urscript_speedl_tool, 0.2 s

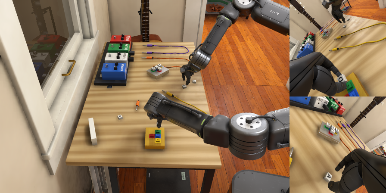R 190 755 1050, 0 100 0, -27 0 96, 16, tips 12 20 104, 12 59 106, 5 36 62, -9 34 56, -18 33 50. L 45 730 735, 1 100 0, 1 0 -100, 7, tips 13 -25 104, 13 -51 106, 6 -38 54, -9 -35 49, -18 -35 44. Base. Camera 801, -1 63 78, 100 1 0

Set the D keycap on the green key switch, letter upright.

speedl(in_tool([0.000, 0.000, 0.000, 0.00, 0.00, 0.00]), a=5) # right
rq_move(205) # right
set_thumb([0.000, 0.000, 0.000]) # right
set_index([0.000, 0.000, 0.000]) # right
set_middle([0.000, 0.000, 0.000]) # right
set_ring([0.000, 0.000, 0.000]) # right
set_little([0.000, 0.000, 0.000]) # right
speedl(in_tool([-0.003, -0.001, 0.029, 0.01, 0.00, 0.03]), a=5) # left
rq_move(255) # left
set_thumb([0.000, 0.000, 0.000]) # left
set_index([0.000, 0.000, 0.000]) # left
set_middle([0.000, 0.000, 0.000]) # left
set_ring([0.000, 0.000, 0.000]) # left
set_little([0.000, 0.000, 0.000]) # left
set_base([0.000, 0.000, 0.00])
